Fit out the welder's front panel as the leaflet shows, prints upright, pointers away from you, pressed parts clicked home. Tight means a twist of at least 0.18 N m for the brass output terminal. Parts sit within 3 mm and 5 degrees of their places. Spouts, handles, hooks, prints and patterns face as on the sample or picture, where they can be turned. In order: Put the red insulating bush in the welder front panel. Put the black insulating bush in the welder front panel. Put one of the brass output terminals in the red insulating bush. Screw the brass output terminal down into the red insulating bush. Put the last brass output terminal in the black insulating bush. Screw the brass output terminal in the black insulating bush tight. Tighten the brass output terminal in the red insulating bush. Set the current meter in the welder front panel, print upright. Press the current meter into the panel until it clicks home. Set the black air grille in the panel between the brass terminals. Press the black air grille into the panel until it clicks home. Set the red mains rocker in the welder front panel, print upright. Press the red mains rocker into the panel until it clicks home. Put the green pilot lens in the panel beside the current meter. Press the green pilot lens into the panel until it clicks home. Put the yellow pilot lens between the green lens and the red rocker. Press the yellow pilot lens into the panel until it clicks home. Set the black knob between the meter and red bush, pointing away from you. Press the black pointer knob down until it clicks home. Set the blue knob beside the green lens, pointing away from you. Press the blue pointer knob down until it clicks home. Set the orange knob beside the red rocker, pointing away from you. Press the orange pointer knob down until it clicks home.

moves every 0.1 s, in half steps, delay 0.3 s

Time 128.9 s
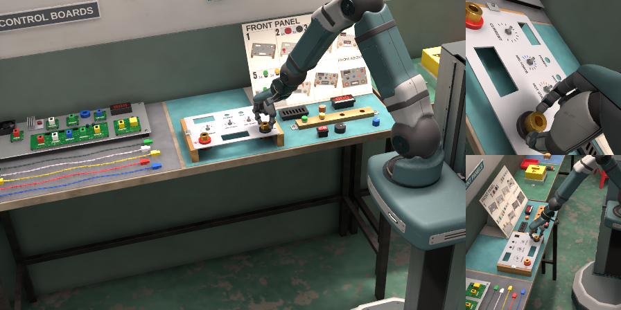C534 R507758680500600499438500578014t507528624i522568625m507545569e565640615

Rt509513498i495488497
Rt511513498i493486496
Rt512509499i494490497
Rt512508499
Rt512509498i494490496
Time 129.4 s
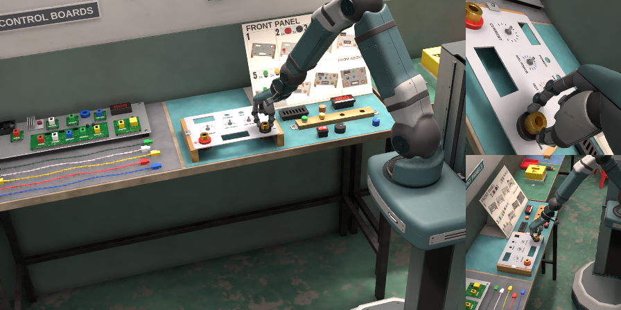C534 R507758680500600499438500578001t502537624i528560625m507545569e565640615

Rt512510497
Rt513511496i494489495
Ri495488495
Rt513513495i495487495
Ri496486495
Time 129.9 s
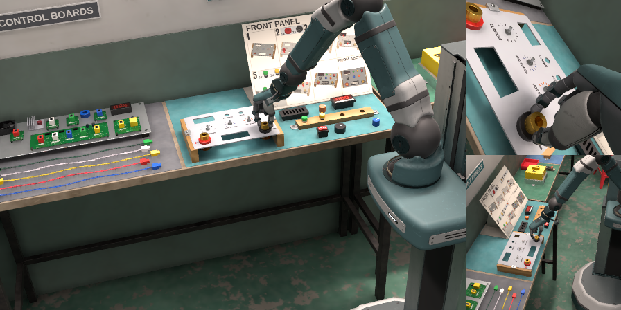C534 R507758680500600499438500578006t506533624i523563626m507545569e565640615

Rt509515495i498486496
Rt502499500i498501500
Rt500496500i500504500
Rt499496500i501504500
Rt494498500i505502500
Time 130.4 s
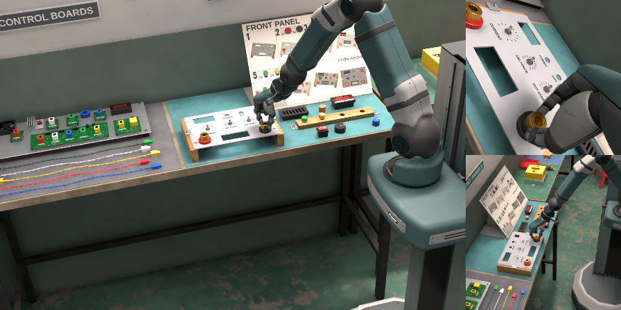C534 R507758680500600499438500578011t515530624i515567625m507545569e565640615

Rt489502500i511498500
R500500500t486506500i513494500
Rt489508499i510492499
Rt497509499i503492499
Rt506512499i497489498
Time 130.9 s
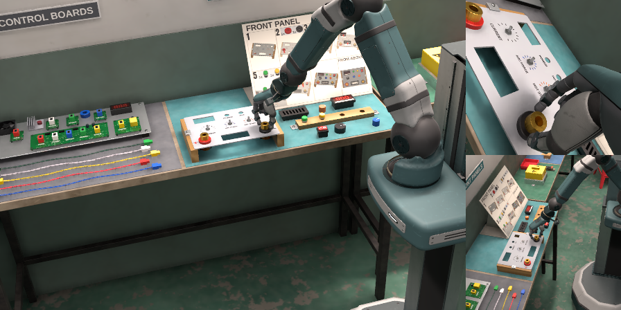C534 R507758680500600499438500578012t504529624i526567626m507545569e565640615

Rt510513498i493487496
Rt512509499i494489497
Ri494490497
Rt512509498
Rt512510497i494489495
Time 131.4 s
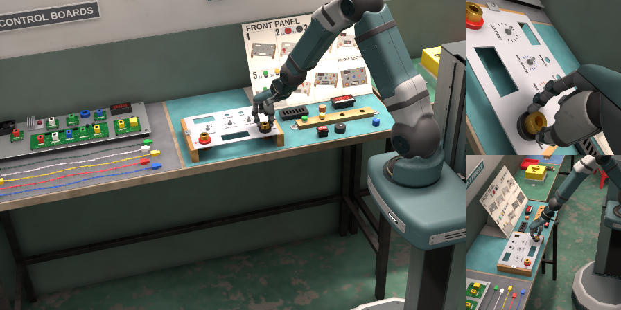C534 R507758680500600499438500578002t502536624i528560625m507545569e565640615

Rt513511496i494489495
Rt513512496i494488495
Rt513513496i495488496
Rt511514495i495487495
Rt509515495i497486496
